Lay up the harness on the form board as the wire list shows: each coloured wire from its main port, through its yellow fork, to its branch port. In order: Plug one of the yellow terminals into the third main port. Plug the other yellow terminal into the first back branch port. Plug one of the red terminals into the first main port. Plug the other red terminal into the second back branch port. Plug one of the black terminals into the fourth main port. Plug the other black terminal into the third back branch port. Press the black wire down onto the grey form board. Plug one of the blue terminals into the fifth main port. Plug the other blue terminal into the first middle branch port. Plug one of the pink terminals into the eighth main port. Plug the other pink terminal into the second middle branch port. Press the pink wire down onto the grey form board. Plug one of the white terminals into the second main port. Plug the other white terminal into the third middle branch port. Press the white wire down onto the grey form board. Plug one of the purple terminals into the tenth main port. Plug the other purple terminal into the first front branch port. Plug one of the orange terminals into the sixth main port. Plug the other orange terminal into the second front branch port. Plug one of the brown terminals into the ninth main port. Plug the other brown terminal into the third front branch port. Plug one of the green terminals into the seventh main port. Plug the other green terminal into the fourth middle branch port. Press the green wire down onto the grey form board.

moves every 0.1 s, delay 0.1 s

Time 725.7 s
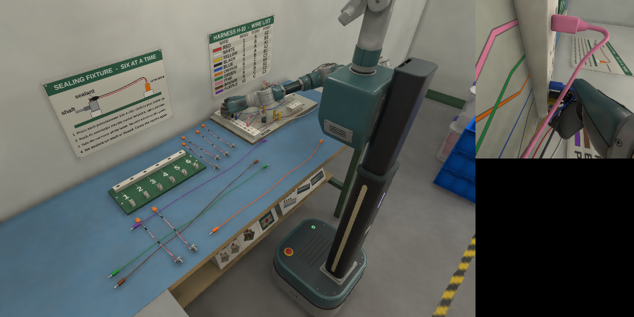C541 R486693561439551561424486436000t517537606i518556610m506545562r490543556l478542551e609652570

R500500498t502506496i502493494m500499505r500500503l501498502
R499500498t501497499i500503497m500498510r500496506l501499505
Rt501494500i499506498m500500508r500497509l501498505
R499496498501500500500i499507499m500500508
R499489498503500498500t500496501i499505500m500500506r500500504
R498487498504500498500i500501500m500500505r500500502l500500502
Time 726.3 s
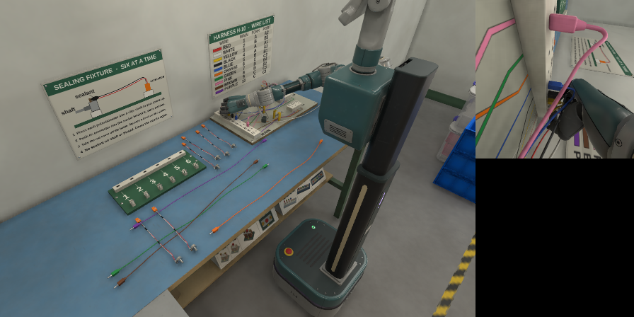C541 R486691561440551561424488436007t518531606i518563607m506544574r490540565l479540556e609650571

Rt499500500m500500501l500500502
Ri500499500m500500499
Rt500501500l500500501
Rm500500499l500500501
R500499499
hold
Rt500502500i500498500l501499501
R500500499500500499500t500504500i500495501
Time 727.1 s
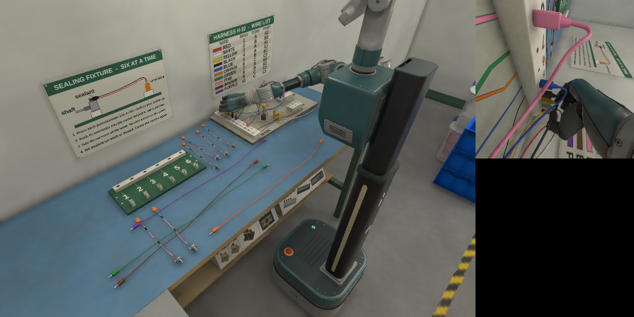C541 R485689561440550562424490435006t517532607i518562607m506544575r490540566l479539559e608648571

R500499499t500504500
Rt500503500i500495500
Ri501494500
Rt500502500i501494500
Ri501494499
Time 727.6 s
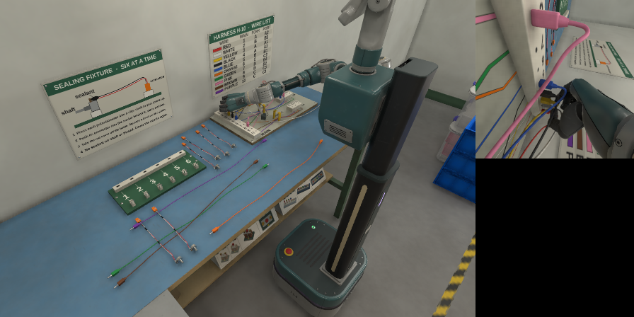C541 R485689561441551562424491435000t517536607i519554609m506543574r490540566l479539560e607647572

Rt500498500i501494499
Rt501503497i501495496m500500499r500500499l500500499
Rt502514492i503487491m500500497r500500497l500500498
Rt503523485i504481484l500500497
Rt503524484i505479483m500500497r500500497
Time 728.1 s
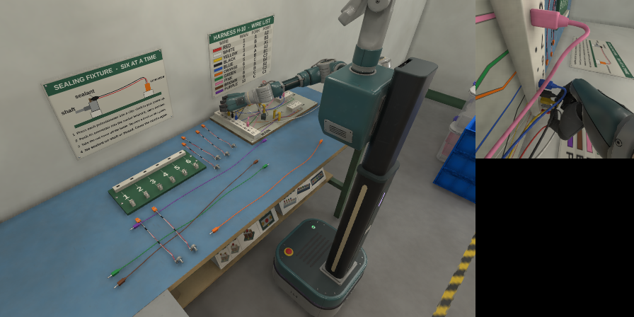C541 R485689561441551562424491435000t517536607i519552608m506544572r490540564l479539558e607647572

R500501499t503521487i504482486m500500497r500500497l501501497
R500503499499499500500t503517490i504485489m500500497r500500497
R500505498t503512493i503488492m500500497r500500497l501501498
R500507499t503515491i503486490m500500497r500500497l500500498
R500509499t503517489i504484488m500500497l500500498
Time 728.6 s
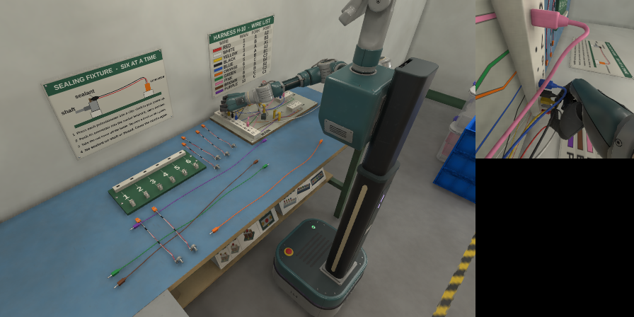C541 R485689561440551561425490435000t516537607i519552609m506544568r490540560l479540554e607647571

R501509499t504519488i504482486m500500497r500501497l500500498
R501509499t504521486i505480484m500500497l500501498
Rt505523484i505479482
R500509499t506524483i506478481m500501498r499501499
Rl500501499
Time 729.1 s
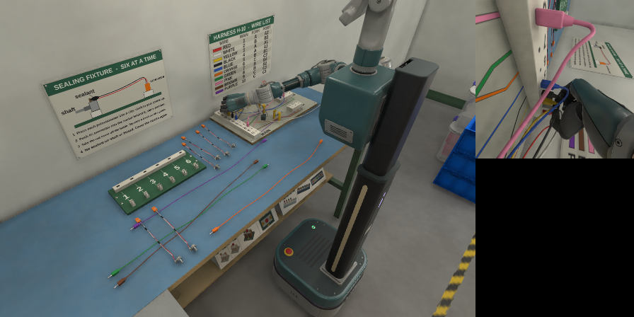C541 R485690561440551561425489435000t514539606i519551608m506544564r490541557l479541552e607648571

Ri505479483m500501499r500502499
hold
R502510498500501499500
R501512499501501498500
R501512499501501498500
hold
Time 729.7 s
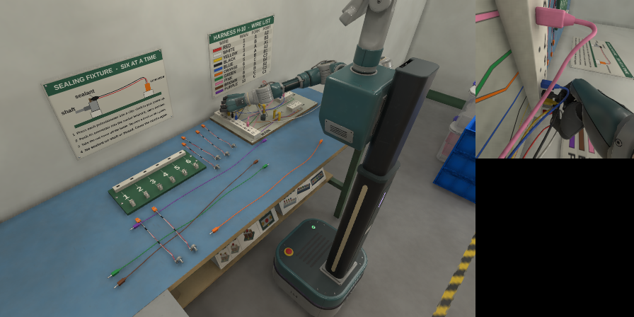C541 R485690561440550562424490435000t514539606i519551608m506545563r490543556l478542551e607648571

hold
R503512500e502501500
R504512500
hold
R504512500499501498500
R502512501
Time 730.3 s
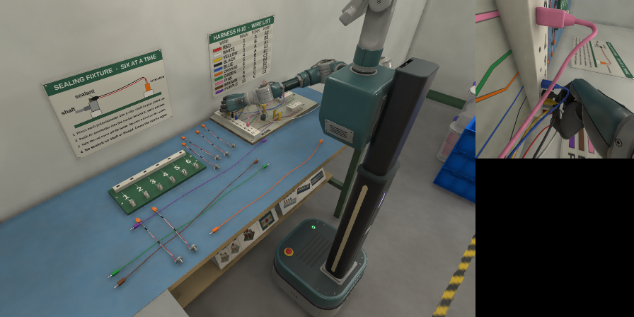C541 R485690561440550562424490435000t514539606i519551608m506545563r490543556l478542551e607647571

R501512501
R500512500
R499512500
R499512498
R500512497t507521486
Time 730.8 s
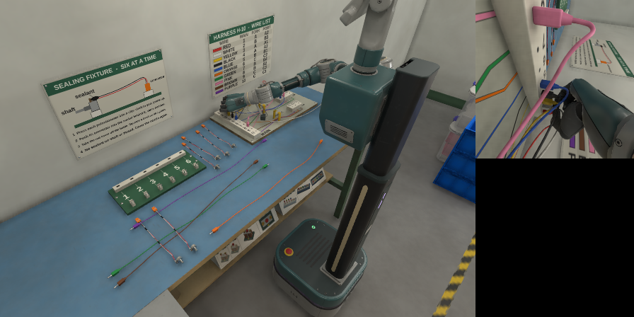C541 R485690561441551562424490436000t513541604i519551607m506545563r490543556l478542551e606647571

R503512497
R504512496
R505512497
R506512498
R505512499
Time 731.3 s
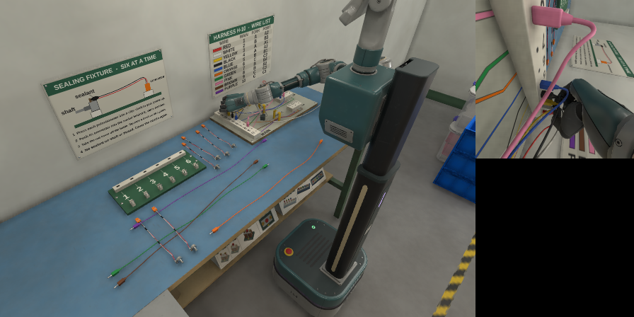C541 R485690561441551562424490436000t513542604i519550607m506545563r490543556l478542551e606647571

R503513499i505479482
hold
hold
hold
R500513499501500499500
R498513500
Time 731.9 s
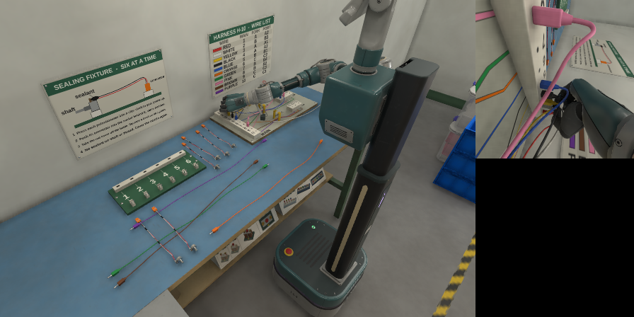C541 R485690561441551562424490436000t513543604i519550607m506545563r490543556l478542551e606647571

R498513500
Rt507518488i505480483
R501513498i505480484
R502513497
R503513496
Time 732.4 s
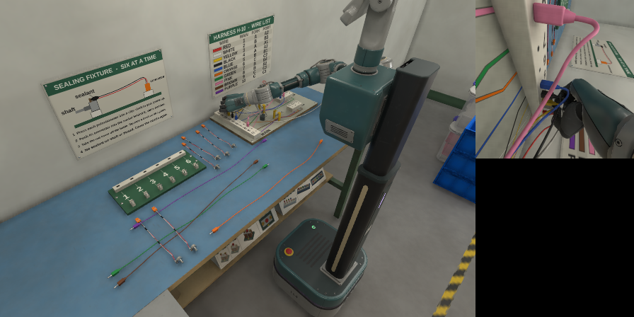C541 R484690561441551563424490436000t513543603i520549607m506545562r490543556l478542551e606647571

R505513496
R506513497
R507513499
R506513501
R504513502
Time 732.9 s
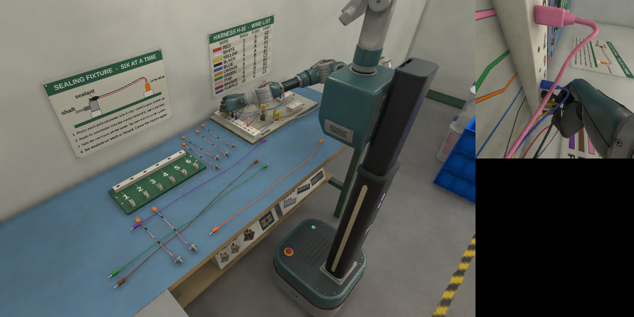C541 R484689561440550562424490435000t513543604i519550607m506545562r490543556l478542551e606647571

R502513502
R501513502
R501513501
R502514499
hold
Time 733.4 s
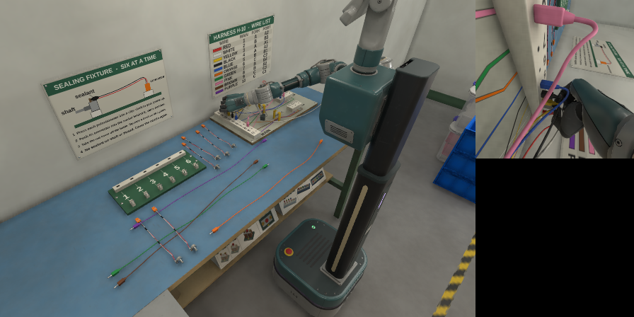C541 R484690561440551562424490436000t513543604i519549607m506545562r490543556l478542551e606647571

hold
R501505499t508519488r499501500
R500498499t507514492i504485488m500500502r499500502l500499501
R500497499t505501499i501499497m500499507r500499504l501498506
Rt503490502i498512500m500500507r500499506l501498505
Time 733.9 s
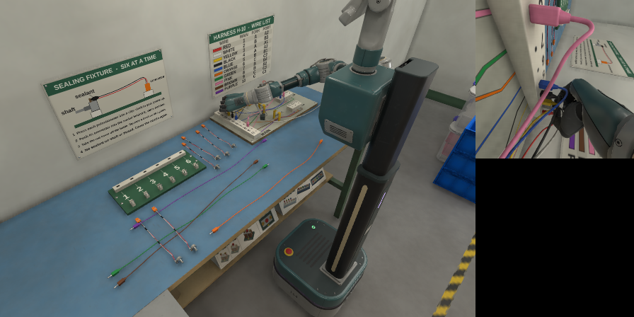C541 R484689561441552562424491436000t514542605i520550607m507544565r490542558l478540553e606646572

R502502499t503489502i498514501m500499509r500499504l500499503
R501507498500499500500t504490502i498513501m500500506l500500502
R502510498i499505501m500500502r500500502
R502509498t500499500m500500501r500500502
R502505498i500498500r500500502l500500502
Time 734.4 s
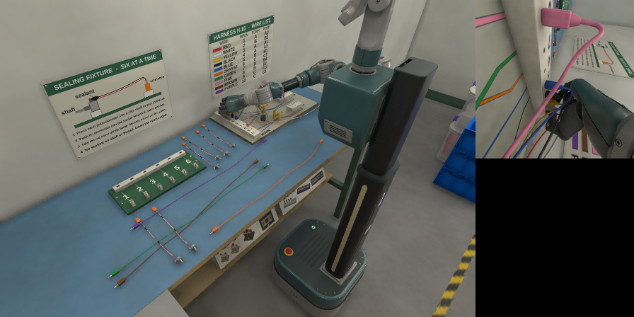C541 R485692561441552562424491435009t518530607i518564608m507544573r490542563l478539557e607648571

Rr500500502
Rt500501500m500500501
Rr500499501l501500501
Rm499500501r500499501
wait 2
R499501499t500504500i501495500
R499501499501500501500
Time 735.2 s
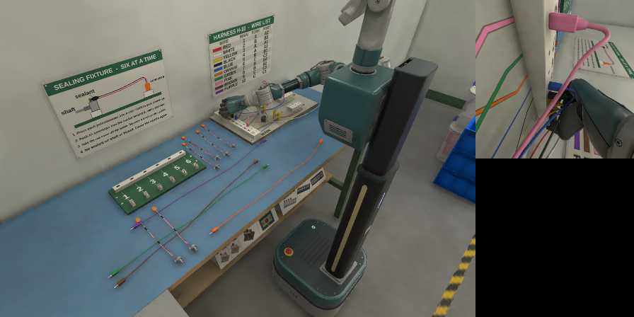C541 R485693561441552562424491435006t518532607i518562608m506543574r490541566l479539559e607649571

Rt500504500i501495500
Rt500498500i500495500
Ri500495500m501500500
Ri500495499
Rt501509496i502492495m500500499r500500499l500500499
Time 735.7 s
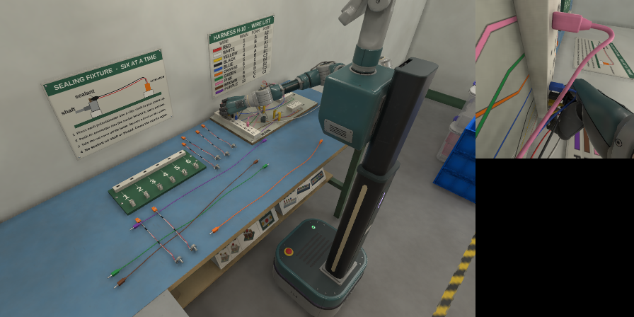C541 R485693560440551562424491435003t518532607i519555608m506543574r490541566l479539559e607649570

Rt502519490i503485489m500500497r500500497l500500497
Rt503525485i505480484m500500497
Rm500500497r500500497
Rt503524484i504479483m500500497r500500497l501501498
Rt503525484i505478483m500500497l501501498
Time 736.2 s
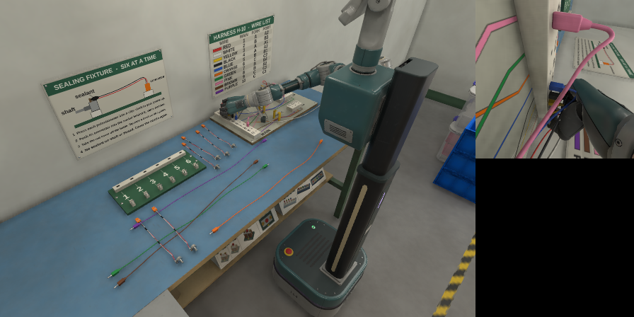C541 R485693561441551562424491435000t517534607i519554609m506543570r490540562l479540556e607649570

Rm500500497r500500497l501501498
Rm500500497l500500498
R500499499i505477482m500500497r500501497l500500498
R500498499500501501500
Rt504525483m500500497r500501498l500501498
hold
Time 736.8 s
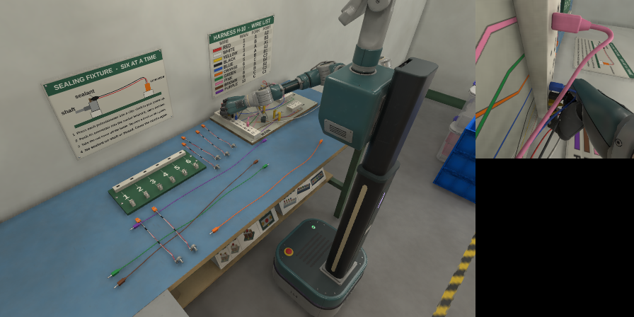C541 R485693560441551562424490436000t517534607i519554609m506543566r490541558l479540553e607650570

hold
R499498499500499500500i505477481m500501499r500501499l500501499
R499497499
hold
hold
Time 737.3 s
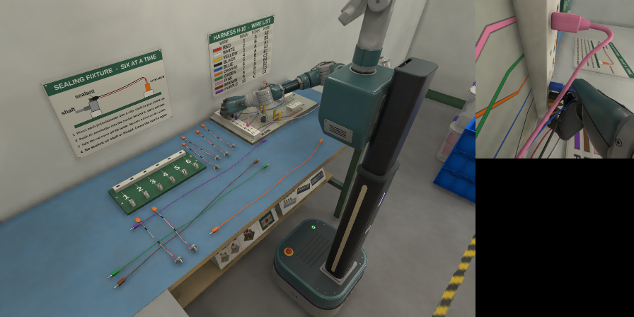C541 R485693561440551562424490435000t518534607i519554609m506544563r490542556l478542551e607649570

hold
R500499499t503523484i505480483l500500501
R500500499t501514491i502490491m500499504r500498502l501498502
Rt500502498i499504497m500498508r500499505l501497507
R500499498t500496501i499508499m500500507r500498509l501498507
R504494494t500495501i499509499m500500505l500499506
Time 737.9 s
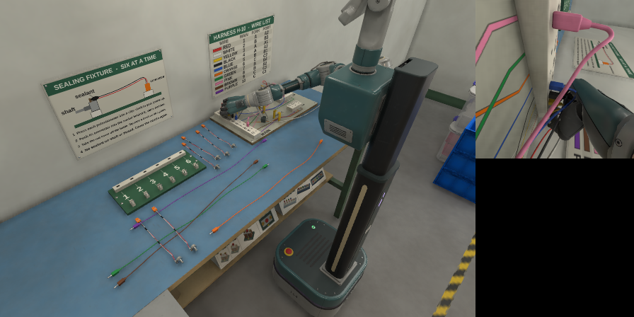C541 R485692561440551562424490435001t518534606i518558607m506543570r490541561l479539557e607650570

R508488490t500495501m500500504
R510485488t500498499i500502500m500501505
R510485489t500500499m500501503
R507491493t500501499
R503496496
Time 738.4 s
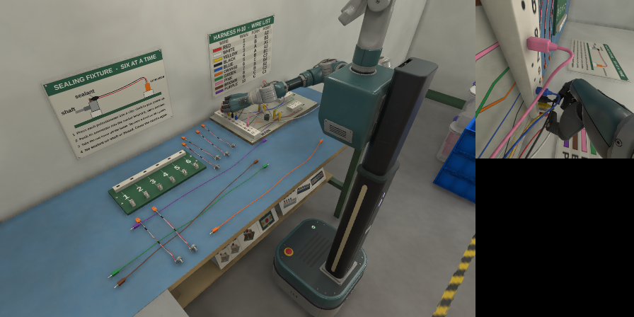C541 R489686556440551562425490435009t518530607i518564607m506544575r490540565l479539559e610647572

Ri500499500m500500499
hold
hold
R501485498
R503470497t500499500i500501500e500477508
R508454500500502500500e502466511
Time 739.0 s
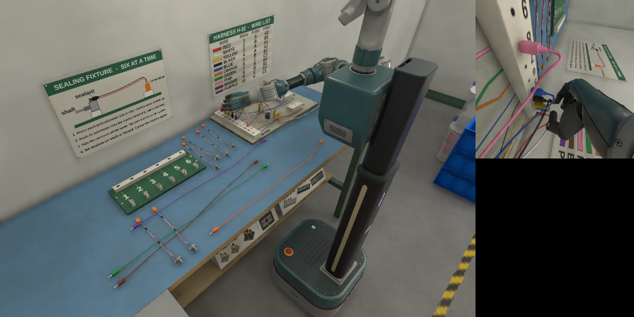C541 R490681556440551562424490435008t518531606i518563607m506544574r490540566l479539559e610643574

R515451506498505499500e510464512
R526461519494511498500e522472511
R537479532490517497500e534483509
R543494541489520497500e539491506
R543498543489520497500
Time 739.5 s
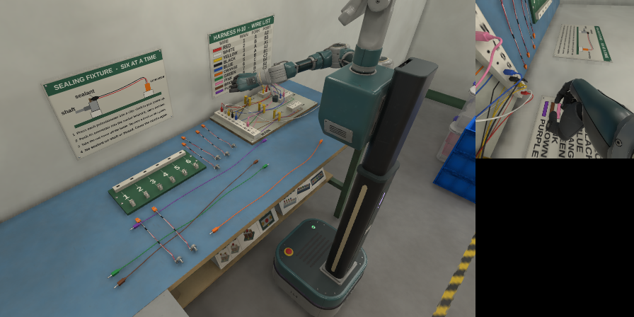C541 R505666567455560566412486454009t518530606i518564607m506544574r490540566l479539559e622631578

R543500543489520496500
R543501542489521496500
R543500543489521496500
R544501542489521496500e533488498
R544500543489521497500
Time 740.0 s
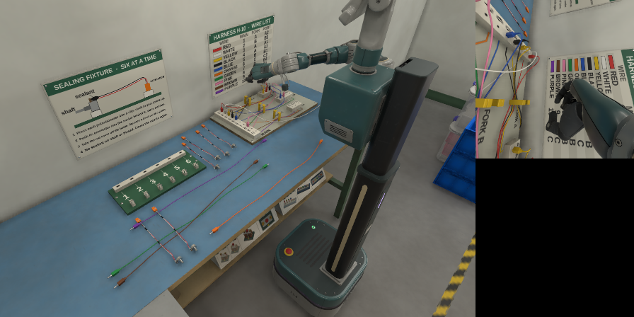C541 R528667589483575564401486491009t518530606i518564607m506544574r490540566l479539559e640627578

R544500543489521497500
R544500544489521496500
R544500544489521496500
R545501543489521496500
R544500543489520496500
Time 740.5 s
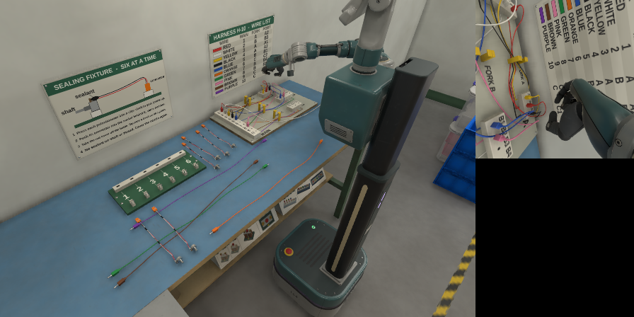C541 R553668611509587549405493529009t518530606i518564608m506544574r490540566l479539559e653623575

R540500539490519497500e514492496
R533500532492516497500
R520499518495510498500
R508499506
hold
